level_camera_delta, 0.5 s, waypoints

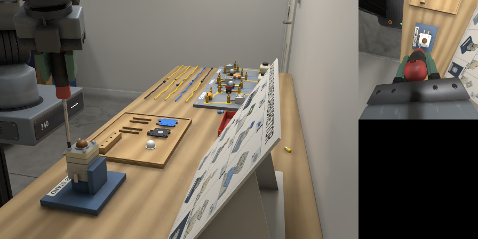R -205 137 586, -5 96 29, 99 2 11, 32. Base. Camera 1221, 0 36 93, 100 -1 0

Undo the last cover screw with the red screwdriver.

R497492500500523500468 B500500500
